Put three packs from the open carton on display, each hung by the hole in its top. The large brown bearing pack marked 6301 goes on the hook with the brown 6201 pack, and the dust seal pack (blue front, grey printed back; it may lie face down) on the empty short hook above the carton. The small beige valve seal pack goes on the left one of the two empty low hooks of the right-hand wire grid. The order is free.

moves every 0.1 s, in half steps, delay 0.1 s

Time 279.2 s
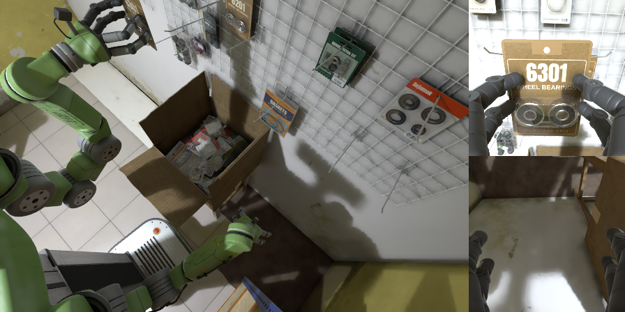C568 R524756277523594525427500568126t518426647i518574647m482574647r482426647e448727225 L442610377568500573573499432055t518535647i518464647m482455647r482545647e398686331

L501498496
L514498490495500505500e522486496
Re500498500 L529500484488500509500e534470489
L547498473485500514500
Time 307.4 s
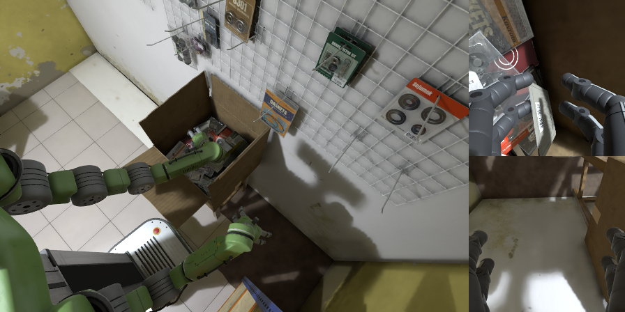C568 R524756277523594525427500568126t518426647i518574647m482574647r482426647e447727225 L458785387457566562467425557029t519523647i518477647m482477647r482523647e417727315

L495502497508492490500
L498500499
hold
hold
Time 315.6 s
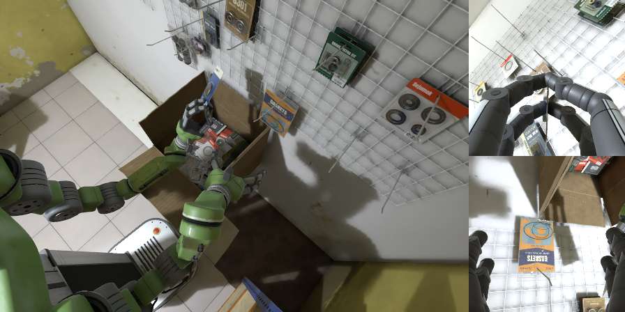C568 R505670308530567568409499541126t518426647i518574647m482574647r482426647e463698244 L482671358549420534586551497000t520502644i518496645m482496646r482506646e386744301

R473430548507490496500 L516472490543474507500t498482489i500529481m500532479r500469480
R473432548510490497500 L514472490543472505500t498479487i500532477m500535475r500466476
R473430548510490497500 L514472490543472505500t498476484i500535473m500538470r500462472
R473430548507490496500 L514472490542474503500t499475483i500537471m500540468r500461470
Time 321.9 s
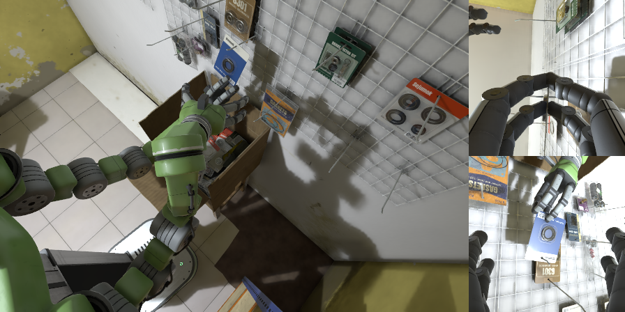C568 R491633336519556581403500523126t518426647i518574647m482574647r482426647e465670265 L502658370546412488566525571000t520503645i518497644m482496646r482506646e413723328

Lt499489493i500518489m500521487r500479488
Lt499502499i500502498m500504496r500495497
Lt499511502i500490502m500491501r500507501
Lt499512503i500487503m500489501r500509501
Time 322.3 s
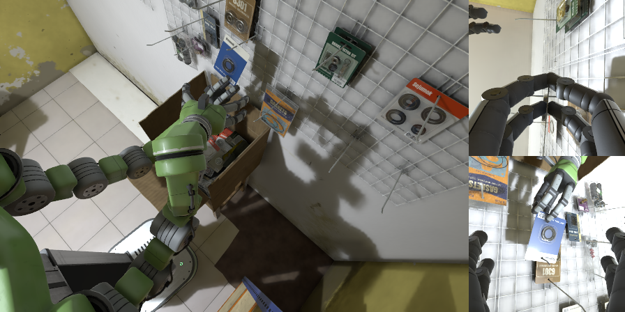C568 R492633337519556581403500523126t518426647i518574647m482574647r482426647e465670265 L502658370545411488567524570000t520505644i518497644m482494645r482507645e414722328

Lt499511502i500487502m500490501r500510501
Lt499504501i500494501m500495501r500505501
Li500499500m500499500r500501500
Lt500502500i500497500m500497500r500503500
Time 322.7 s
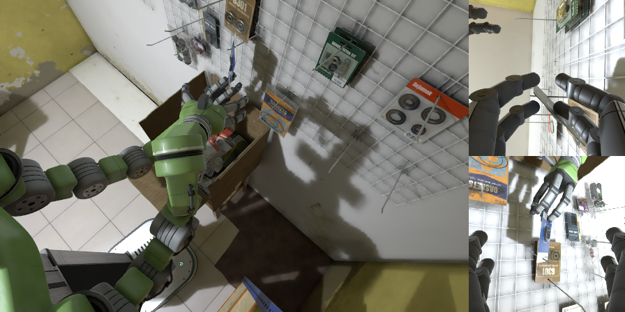C568 R491633336519556581403500523126t518426647i518574647m482574647r482426647e465670265 L502658370545412488567524571016t518516647i518484646m482484647r482516647e414722328

Lt500507500i500493500m500493500r500507500
hold
hold
hold
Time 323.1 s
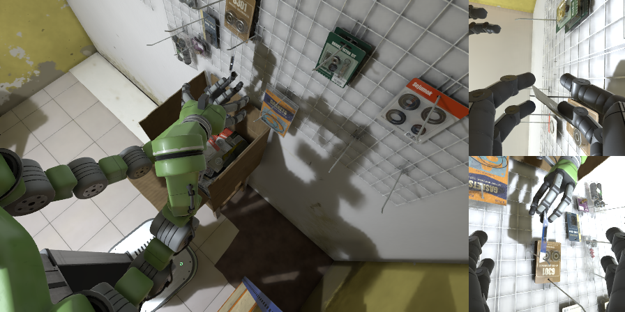C568 R491633336519556581403500523126t518426647i518574647m482574647r482426647e465670265 L502658370545412488567524571028t518522647i518479646m482478647r482522647e414722328

Li500499500
L498502499
L492512502
L486524504
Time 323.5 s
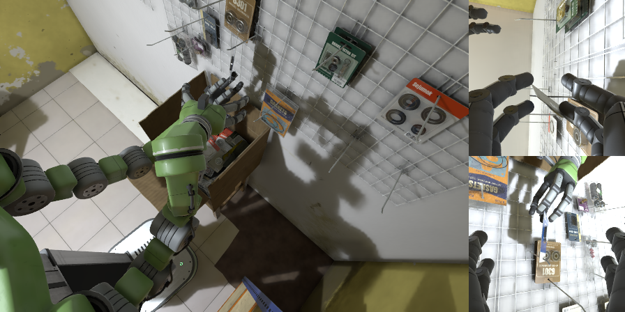C568 R491633336519556581403500523126t518426647i518574647m482574647r482426647e465670265 L502659370545412488567524571030t518523647i518477647m482477647r482523647e414722329

L475536498
L460542490
L443540474500500500500
L430534461496500501500
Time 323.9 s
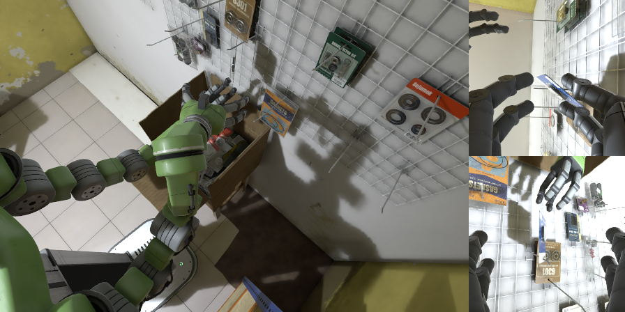C568 R492633337518556581403500523126t518426647i518574647m482574647r482426647e465670265 L496667369545412488566525571030t518523647i518477647m482477647r482523647e410727327

L426526464486504502500
L429518473474508503500
L438512483469508502500
L447510487471508501500
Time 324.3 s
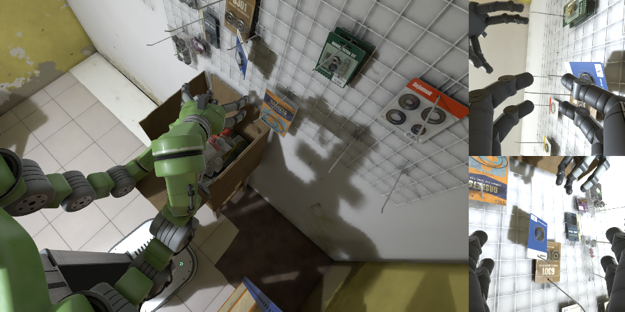C568 R491633336518556581403500523126t518426647i518574647m482574647r482426647e465670265 L481672363548412499568536564030t518523647i518477647m482477647r482523647e395739315

L458508490476506502500
L467506492480504501500
L480504495
L493500498496502499500
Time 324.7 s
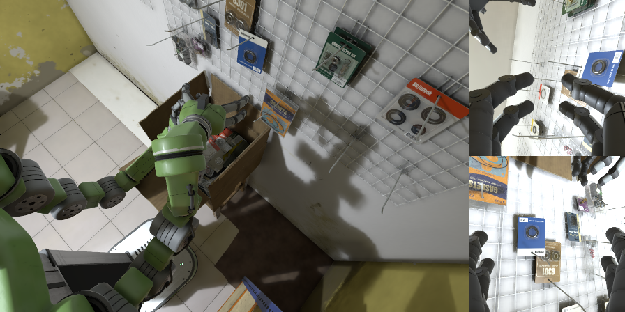C568 R491633336519556581403500523126t518426647i518574647m482574647r482426647e465670265 L472674362549414512569547554030t518523647i518477647m482477647r482523647e385744306

hold
L499498498
hold
hold
L496498501498500499500
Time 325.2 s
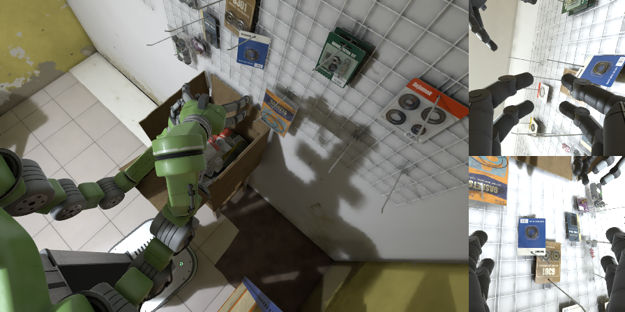C568 R491633337519556581403500523126t518426647i518574647m482574647r482426647e465670265 L472674362549414512570548554030t518523647i518477647m482477647r482523647e384744305

L491496506493502498500
L489496511486504495500
L488498518482504494500
L485502523478506494500
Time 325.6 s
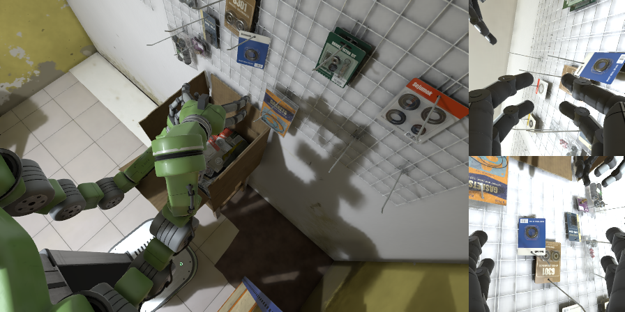C568 R491633336519556581403500523126t518426647i518574647m482574647r482426647e465670265 L471674364548414516571549550030t518523647i518477647m482477647r482523647e383745305

L482504527471508491500
L483506529466510490500
L483510531462514489500
L486518533458518490500
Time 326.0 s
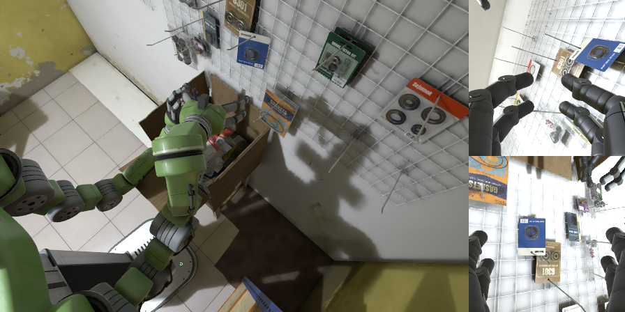C568 R491633336519556581403500523126t518426647i518574647m482574647r482426647e465670265 L468675371544416531577553535030t518523647i518477647m482477647r482523647e382745303

L492526531454520491500
L501536529448526493500
L515552525443532496500
L536574517439540504500
